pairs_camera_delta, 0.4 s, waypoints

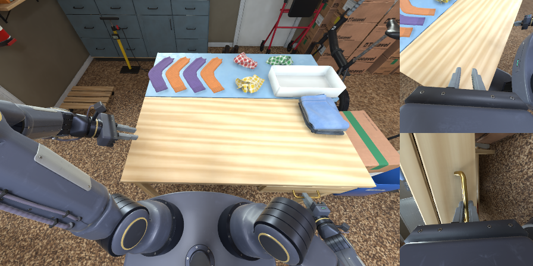R 512 312 774, 3 -46 89, -1 89 46, 10. L -258 3 615, 65 15 75, 39 77 -50, 25. Base. Camera 1528, 0 -54 -84

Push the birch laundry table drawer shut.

R: position x=+2 y=-7 z=+3 rotation rx=+0.4 ry=-0.5 rz=+0.5 grip=-10 | L: position x=+0 y=+0 z=+0 rotation rx=-0.1 ry=+0.1 rz=+0.0 | base forward=+0 left=+0 turn_left=+0.0
